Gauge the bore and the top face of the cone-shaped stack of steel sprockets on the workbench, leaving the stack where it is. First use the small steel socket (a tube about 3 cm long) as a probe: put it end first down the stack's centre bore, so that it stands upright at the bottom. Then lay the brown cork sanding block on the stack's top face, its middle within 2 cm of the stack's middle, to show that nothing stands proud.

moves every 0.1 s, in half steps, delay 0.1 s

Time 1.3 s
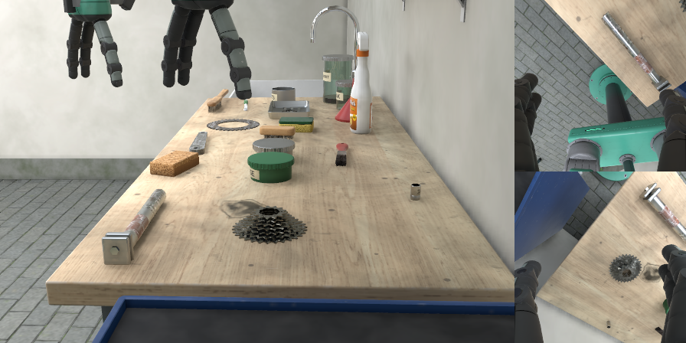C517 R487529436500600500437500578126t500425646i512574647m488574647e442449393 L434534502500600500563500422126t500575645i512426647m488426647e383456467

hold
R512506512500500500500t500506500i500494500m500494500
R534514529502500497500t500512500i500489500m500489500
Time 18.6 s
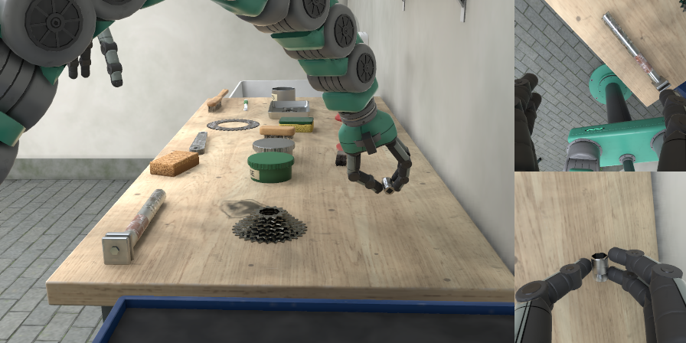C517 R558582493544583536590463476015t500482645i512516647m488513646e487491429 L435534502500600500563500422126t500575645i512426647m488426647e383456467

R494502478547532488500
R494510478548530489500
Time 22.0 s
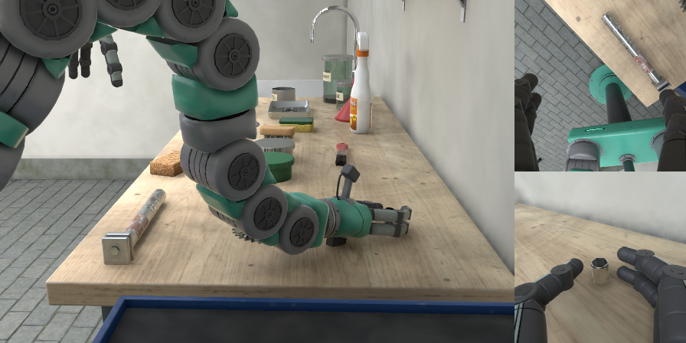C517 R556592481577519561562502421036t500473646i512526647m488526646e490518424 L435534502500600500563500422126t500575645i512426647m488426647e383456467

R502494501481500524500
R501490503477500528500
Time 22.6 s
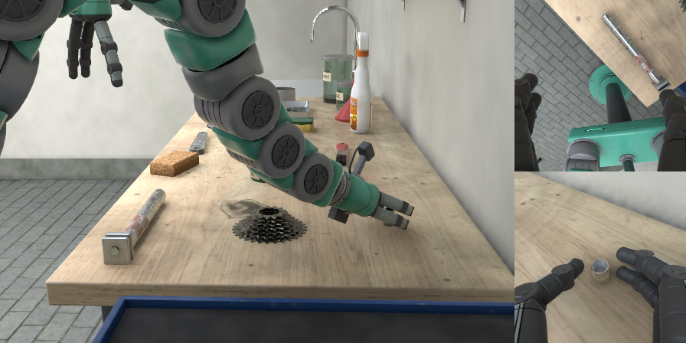C517 R556591481566554553562502421034t500474646i512525646m488525646e485501421 L435534502500600500563500422126t500575645i512426647m488426647e383456467

R503492502476500530500
R502496501476500530500
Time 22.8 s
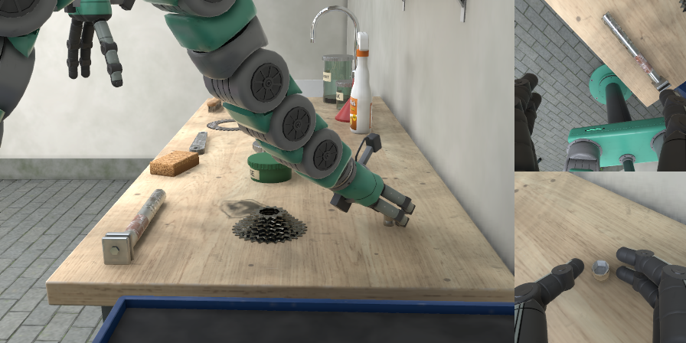C517 R557591481559565547562501421034t500474646i512525646m488525646e485496422 L435534502500600500563500422126t500575645i512426647m488426647e383456467

R502492504476500530500
R502496504475500532500
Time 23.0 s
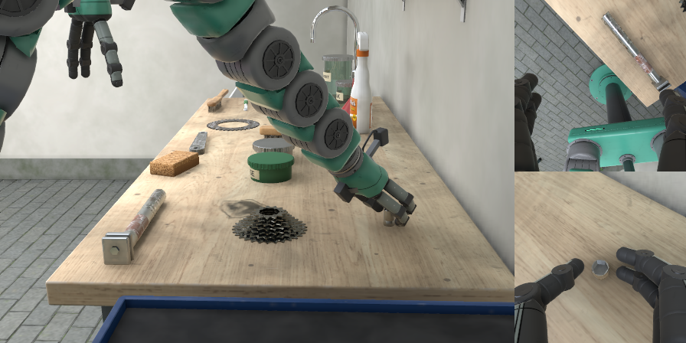C517 R557590481552575542562501421034t500474646i512525646m488525646e485494425 L435534502500600500563500422126t500575645i512426647m488426647e383456467

R502494504475500532500
R505496503476498530500
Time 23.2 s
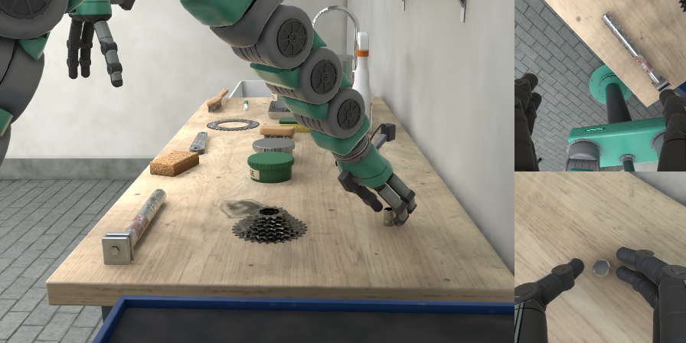C517 R557590482543583534561501421034t500474646i512525646m488525646e487493428 L435534502500600500563500422126t500575645i512426647m488426647e383456467

R504498505476498530500
R504498505476500530500
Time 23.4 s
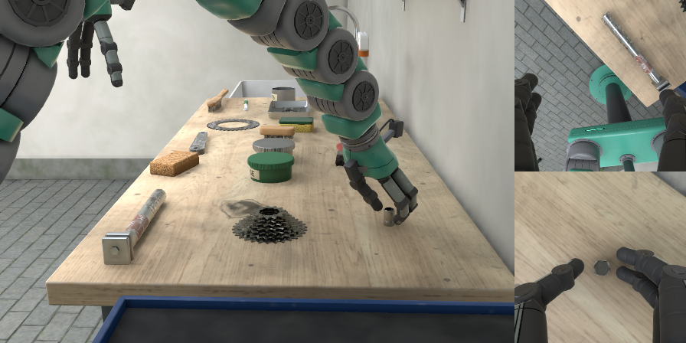C517 R557590482534590527562501422034t500474646i512525646m488525646e491493431 L435534502500600500563500422126t500575645i512426647m488426647e383456467

R502496504476500530500
R503500502476500530500
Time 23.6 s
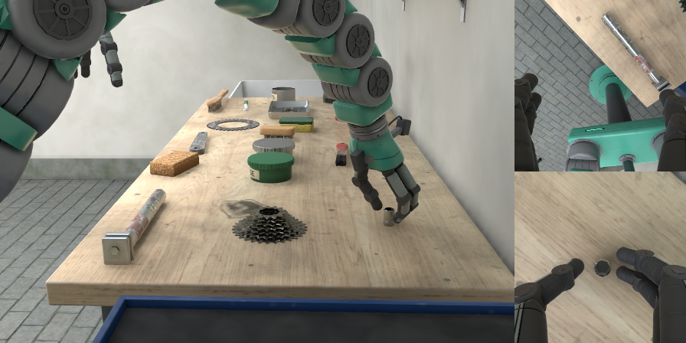C517 R557590482524595519562500421034t500474646i512525646m488525646e495495434 L435534502500600500563500422126t500575645i512426647m488426647e383456467

R504498505477500528500
R504502505479500527500
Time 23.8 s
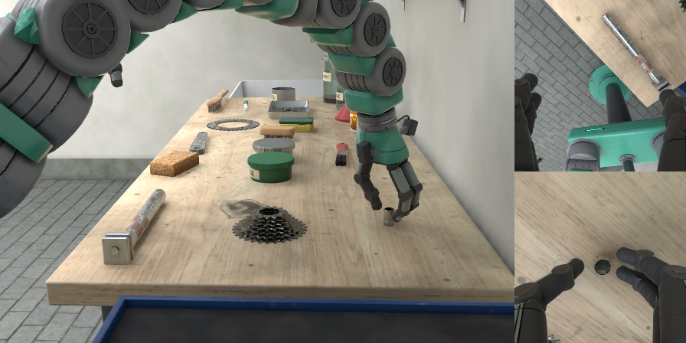C517 R557589482514598511562500421034t500474646i512525646m488525646e500499438 L435534502500600500563500422126t500575645i512426647m488426647e383456467

R504502505481500524500
R505504503483500520500
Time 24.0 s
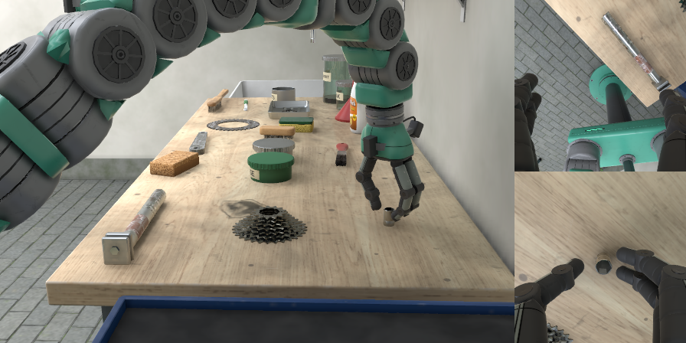C517 R557589483506600505562500421034t500474646i512525646m488525646e505505441 L435534502500600500563500422126t500575645i512426647m488426647e383456467

hold
R500500500497500505500
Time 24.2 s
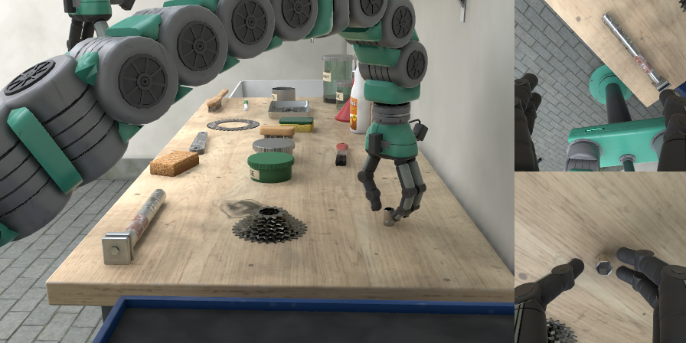C517 R557589483501600500562500421034t500474646i512525646m488525646e509509443 L435534502500600500563500422126t500575645i512426647m488426647e383456467

hold
R500502500
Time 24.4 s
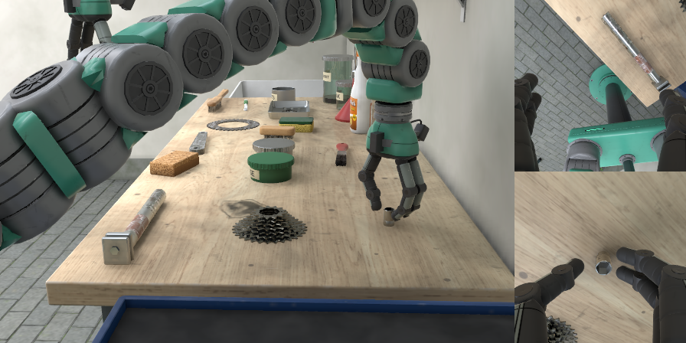C517 R557590483500600500562500421034t500474646i512525646m488525646e509510443 L435534502500600500563500422126t500575645i512426647m488426647e383456467

hold
Rt500501500
Rt500506500i500495500m500494500
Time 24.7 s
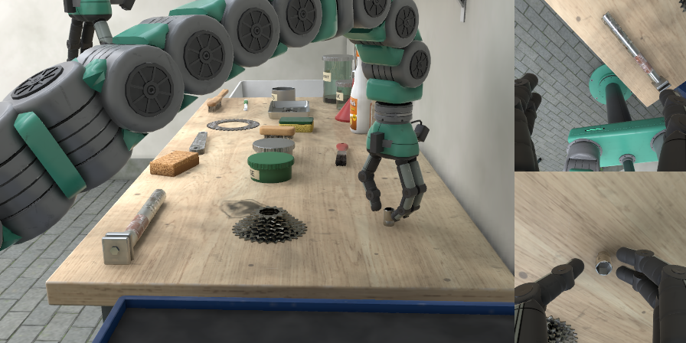C517 R557590483500600500562500422034t500474646i512525646m488525646e509510443 L435534502500600500563500422126t500575645i512426647m488426647e383456467

Rt500512500i500489500m500489500
Ri500489500m500489500
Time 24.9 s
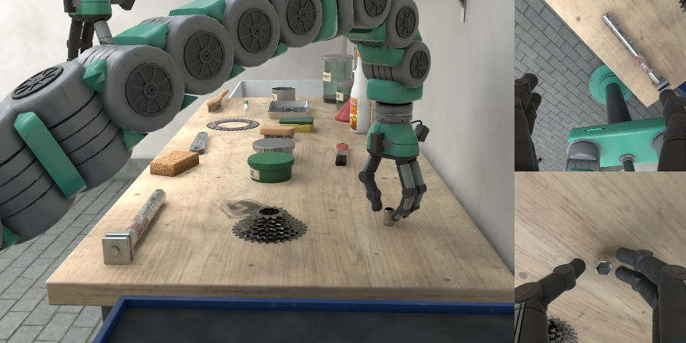C517 R557590483500600500562500422025t500479646i512521646m488521646e509510443 L435534502500600500563500422126t500575645i512426647m488426647e383456467

Rt500503499i500498500m500498500
Rt500506498i500496499m500495499
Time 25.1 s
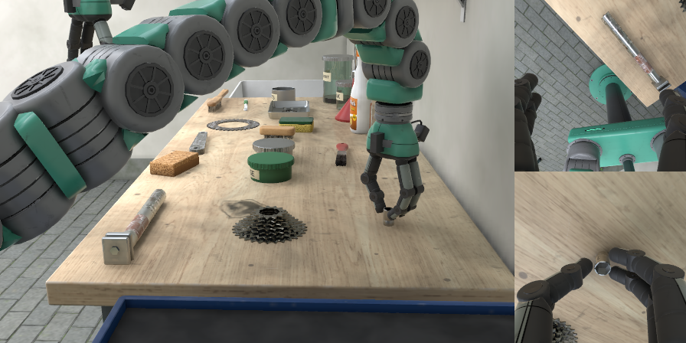C517 R557590483500600500562500422015t500484646i512516646m488516647e509510443 L435534502500600500563500422126t500575645i512426647m488426647e383456467

Rt500505498m500496499
Rt500503499i500498499m500497499
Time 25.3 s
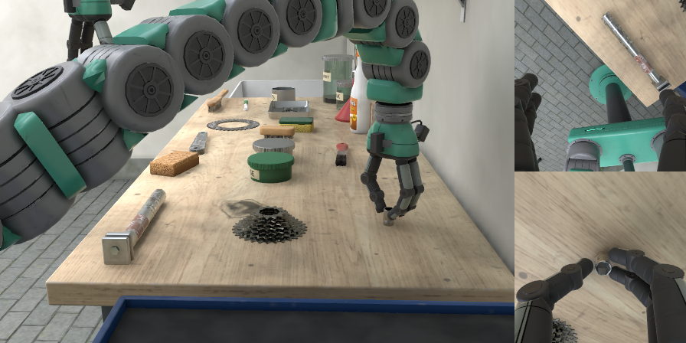C517 R557590483500600500562500422013t500485645i512515646m488516647e509510443 L435534502500600500563500422126t500575645i512426647m488426647e383456467

Ri500499500
Rt500502500m500497499
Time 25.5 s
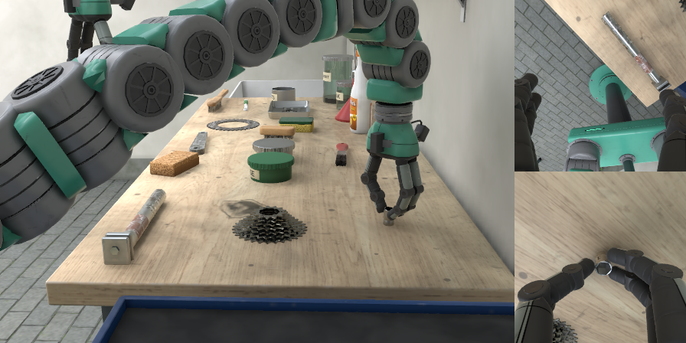C517 R557590483500600500562500422014t500485645i512515646m488516647e509510443 L435534502500600500563500422126t500575645i512426647m488426647e383456467

Rt500504499i500498500m500496499
hold
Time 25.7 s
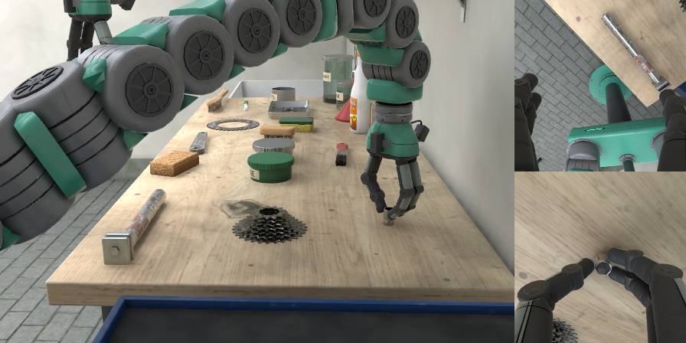C517 R557590483500600500562500422014t500485645i512515646m488516646e509510443 L435534502500600500563500422126t500575645i512426647m488426647e383456467

R500486500
R500464500t500505498i500497499m500495498
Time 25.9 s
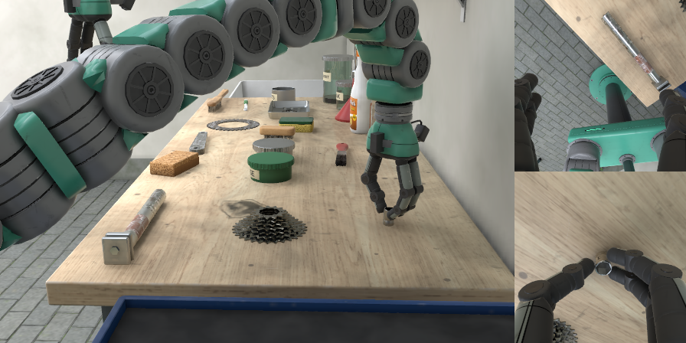C517 R557589483500600500562500421013t500485645i512515646m488516647e509509443 L435534502500600500563500422126t500575645i512426647m488426647e383456467

R491440499500498500500
R477424500500494500500
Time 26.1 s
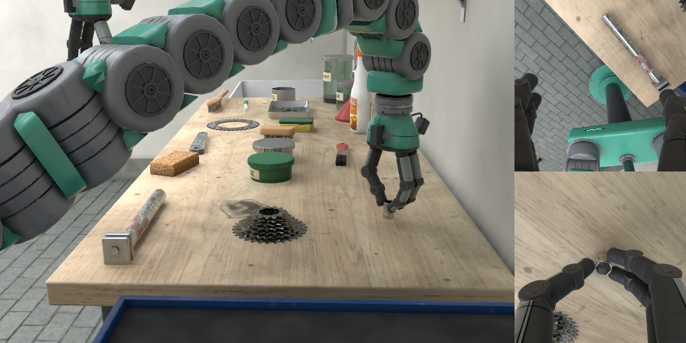C517 R556583483500600500562500422013t500485645i512515646m488516646e508507442 L435534502500600500563500422126t500575645i512426647m488426647e383456467

R450430499500490500500
R428450497500490500500
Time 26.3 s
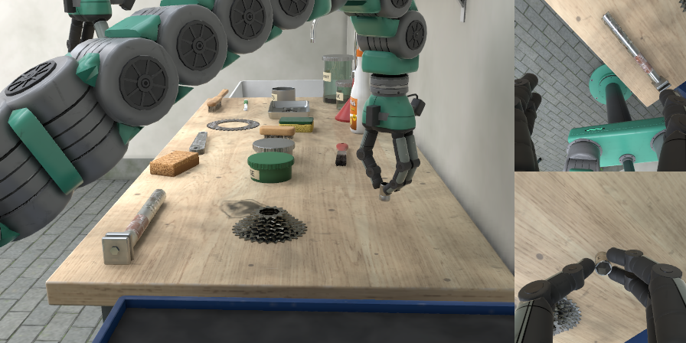C517 R552576482500600500565500424013t500486645i512515646m488516646e504501442 L435534502500600500563500422126t500575645i512426647m488426647e383456467

R411468497500490500500t500506498i500496499m500494498
R403486496499488502500
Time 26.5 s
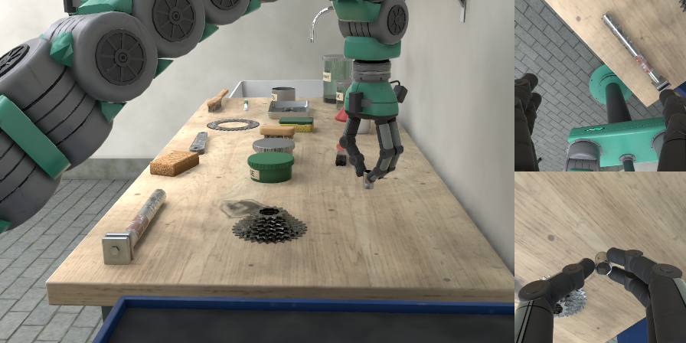C517 R543572482501600501568500426013t500486645i512515646m488516646e496492440 L435534502500600500563500422126t500575645i512426647m488426647e383456467

R397494493499488502500
R398496496500488500500
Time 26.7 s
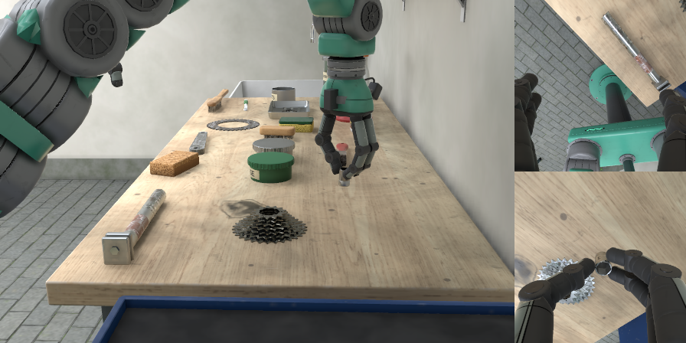C517 R533571482501600501571500429012t500486645i512514646m488516646e487486439 L435534502500600500563500422126t500575645i512426647m488426647e383456467

R398500496499488502500t500506498
R403504496499490502500
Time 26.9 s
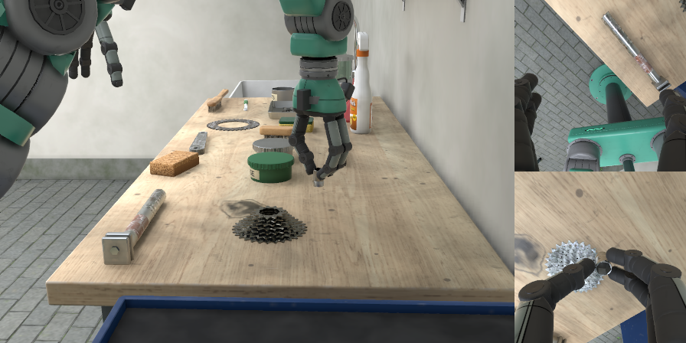C517 R522571481501600501574500432012t500486645i512514646m488516646e479482438 L435534502500600500563500422126t500575645i512426647m488426647e383456467

R412510495499492502500
R430516496
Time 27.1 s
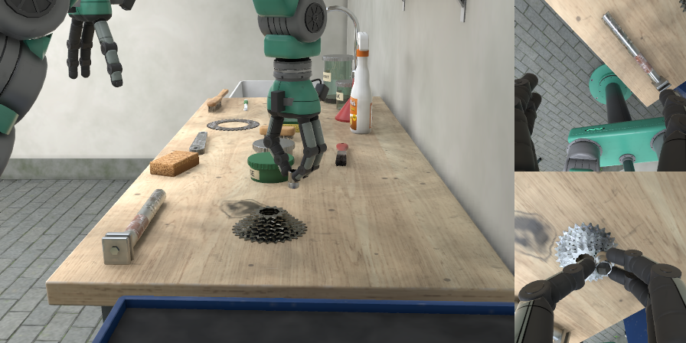C517 R512572481501600500576500435012t500486645i512514646m488516646e471479438 L435534502500600500563500422126t500575645i512426647m488426647e383456467

R455514497
R479506500t500505499i500497499
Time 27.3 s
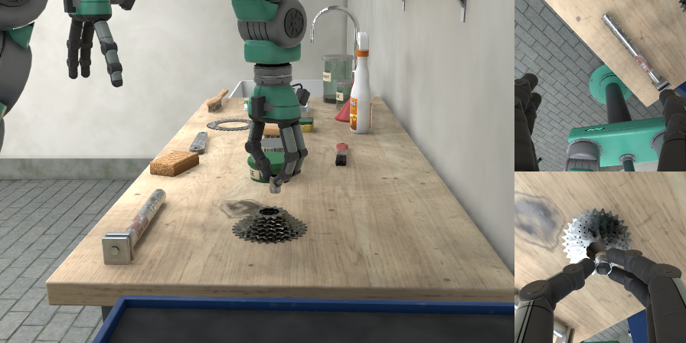C517 R507574480500600500576500435012t500486645i512514646m488516646e467478438 L435534502500600500563500422126t500575645i512426647m488426647e383456467

Rt500504499m500495499
Ri500498499
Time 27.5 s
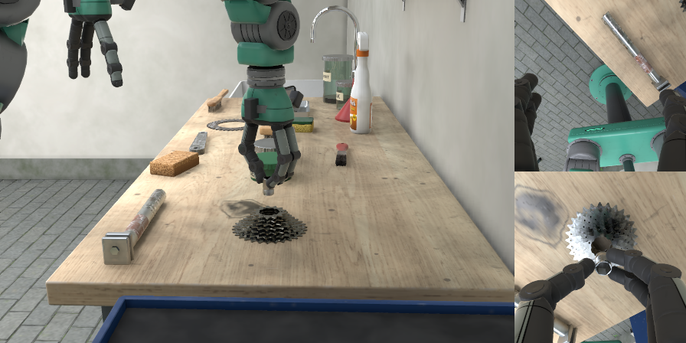C517 R506574480500600500576500435012t500485645i512514646m488516646e467478438 L435534502500600500563500422126t500575645i512426647m488426647e383456467

Rm500496499
hold
